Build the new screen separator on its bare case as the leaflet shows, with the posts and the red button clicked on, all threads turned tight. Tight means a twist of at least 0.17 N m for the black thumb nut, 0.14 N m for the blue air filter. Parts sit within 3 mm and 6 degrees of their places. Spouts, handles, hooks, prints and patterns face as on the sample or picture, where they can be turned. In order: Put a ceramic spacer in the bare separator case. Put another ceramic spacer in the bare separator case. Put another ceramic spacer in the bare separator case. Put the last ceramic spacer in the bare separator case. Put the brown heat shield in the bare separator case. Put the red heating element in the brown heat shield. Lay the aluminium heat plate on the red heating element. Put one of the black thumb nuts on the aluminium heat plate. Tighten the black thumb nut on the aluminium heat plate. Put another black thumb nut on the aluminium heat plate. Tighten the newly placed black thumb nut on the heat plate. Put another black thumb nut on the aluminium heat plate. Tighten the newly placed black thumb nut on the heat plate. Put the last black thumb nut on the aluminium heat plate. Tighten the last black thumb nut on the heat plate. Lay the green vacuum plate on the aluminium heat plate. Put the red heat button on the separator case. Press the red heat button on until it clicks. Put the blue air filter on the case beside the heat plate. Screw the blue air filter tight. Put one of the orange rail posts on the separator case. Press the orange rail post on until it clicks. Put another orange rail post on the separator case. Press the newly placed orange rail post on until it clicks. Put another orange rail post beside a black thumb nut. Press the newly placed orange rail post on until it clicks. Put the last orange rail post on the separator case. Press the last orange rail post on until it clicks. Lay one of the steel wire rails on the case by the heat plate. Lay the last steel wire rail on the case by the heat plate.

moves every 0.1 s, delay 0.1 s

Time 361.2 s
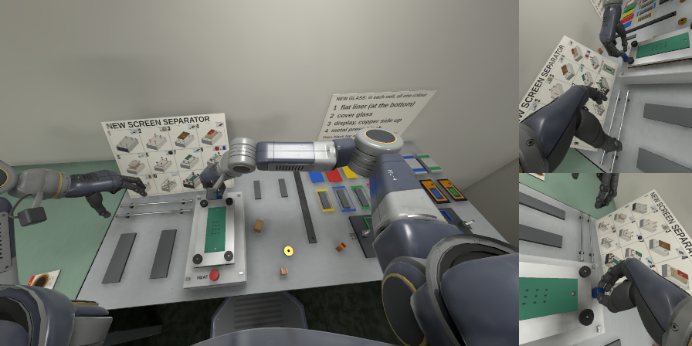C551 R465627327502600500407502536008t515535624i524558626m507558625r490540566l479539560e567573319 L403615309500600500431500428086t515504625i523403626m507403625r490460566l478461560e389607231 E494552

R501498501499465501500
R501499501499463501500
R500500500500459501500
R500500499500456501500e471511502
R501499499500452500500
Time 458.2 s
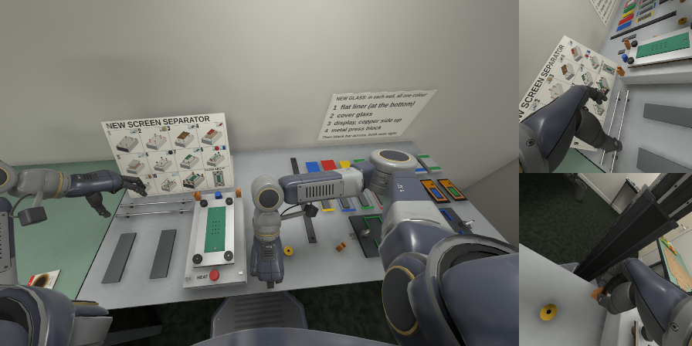C551 R507632270500600500504500400009t516533624i524557625m506556625r490540561l479540555e579583313 L403614310500600500431500428086t515504625i523403626m507403625r490460566l478461560e388606231 E494552

R455479494500499500500l500500498e447491513
R454483494500498500500r500501498l500501498e446493508
R453487494e448493504
R451492494500499501500e448493499
R450495494500499501500i498493497r499501499l500501499e450494495
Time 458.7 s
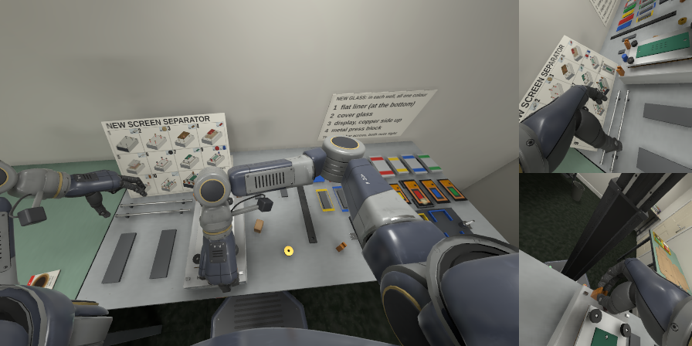C551 R482622267501600500507499400008t516533624i524557625m507556625r491541558l479540552e549578319 L403614310500600500431500428086t515504625i523403626m507403625r490460566l478461560e389606231 E494552

R451498494500498501500e451494491
R454501494e455496488
R459504495500499501500r500501499l500501499e462498487
R471507496e473500489
R483507498
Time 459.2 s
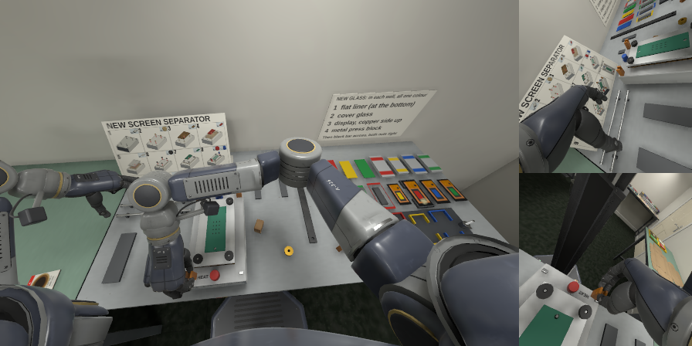C551 R456623264501600499509499400008t516533624i523557625m507556625r490542556l478542551e524576314 L403614310500600500431500428086t515504625i523403626m507403625r490460566l478461560e389606231 E494552

R493506499t500513496i499495498m499492497r500501499
R499504499t500510497i500496499m499493497
R501502499501499501500
hold
hold
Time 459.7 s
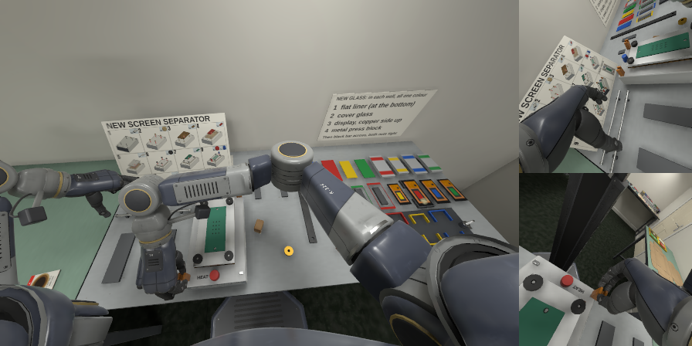C551 R453625264500600499510499401009t515533624i524558625m506556626r490543556l478542551e519576312 L403614310500600500431500428086t515504625i523403626m507403625r490460566l478461560e389606231 E494552

R501501499499498500500
R502503500498495499500
R502505500499495499500
R501506499499496499500t500512497i499495498
R501507499
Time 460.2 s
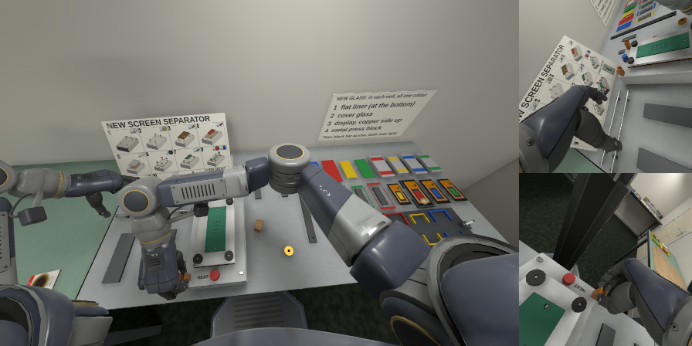C551 R453627264501600498516498401009t515533624i524558625m506556626r490543556l478542551e518577311 L403614310500600500431500428086t515504625i523403626m507403625r490460566l478461560e389606231 E494552

R501506499t500512496
R501504499t500513496m500492496
Ri499495498
Rt500514495i499494498m500491496
Rt500515495m499491496
Rt500512496i499495498m499493497
